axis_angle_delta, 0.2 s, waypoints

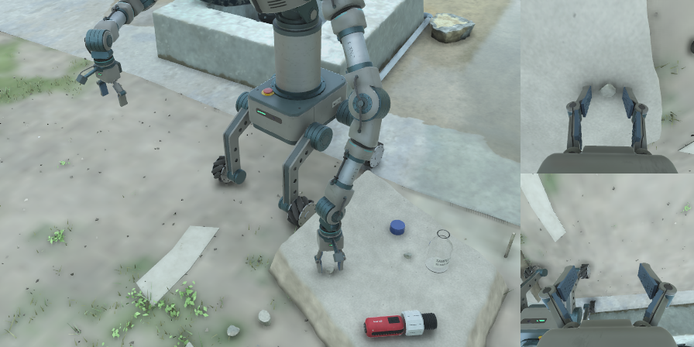R 528 -368 456, 0 0 -100, 0 -100 0, 96. L 407 459 118, 6 7 -100, 76 -65 0, 52. Base. Camera 1340 1121 1421, -55 -55 -63, -68 73 -5

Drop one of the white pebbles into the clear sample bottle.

right position: 0.0 0.0 0.0; rotation: 0.98 -0.22 -0.02 0.1
left position: 0.1 0.0 -0.4; rotation: 0.81 -0.58 0.02 0.2
base: 0.0 0.0 0.0
